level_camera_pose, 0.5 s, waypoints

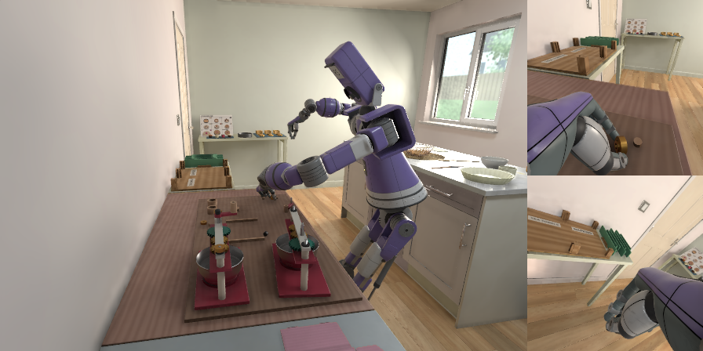R 188 268 1832, 0 100 0, -81 0 58, 0, tips 15 42 124, 23 51 126, 6 51 125, -10 41 60. L 42 512 1389, 43 82 37, 65 0 -76, 11, tips 15 -28 124, 15 -65 126, 7 -44 67, -10 -41 60. Base. Camera 542, 0 28 96, 100 0 0
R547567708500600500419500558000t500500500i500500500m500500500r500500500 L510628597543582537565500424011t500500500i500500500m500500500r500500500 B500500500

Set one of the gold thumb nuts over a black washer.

R547567708500600500418500557000t500504499i499498499m500498500 L511629597554571546565500424000t501495499i501506499
